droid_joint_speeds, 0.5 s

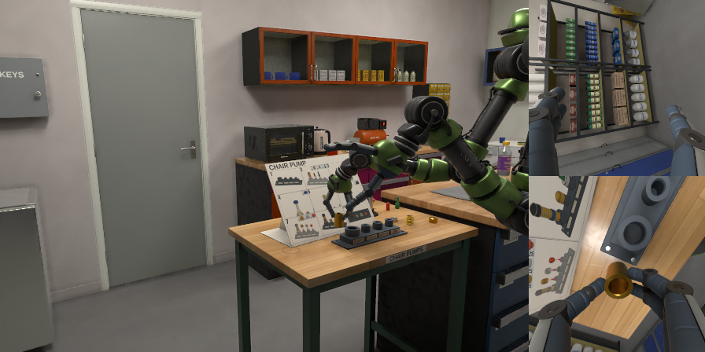R joints -16 19 84 -16 -66 -155, 636 -88 124, 1 1 -100, -99 13 -1, 26, tips 0 -21 144, 12 21 146, -12 22 146. L joints 24 2 138 1 -110 0, 527 412 367, 87 36 -34, -31 -14 -94, 126, tips 0 75 145, 12 -74 147, -12 -74 147. Torso joints 814. Base. Camera 351 1280 537, 39 -90 -19, -92 -39 -2

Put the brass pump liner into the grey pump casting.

[0.08, -0.14, 0.15, -0.06, -0.05, 0.09, 0.91, 0.000, 0.000, 0.000, 0.000, 0.000, 0.000, 0.000, 0.000, 0.000, 0.00, 0.00, 0.00, 0.00, 0.00, 0.00, 0.00, 0.000, 0.000, 0.000, 0.000, 0.000, 0.000, 0.000, 0.000, 0.000, 0.000, 0.000, 0.000, 0.000]
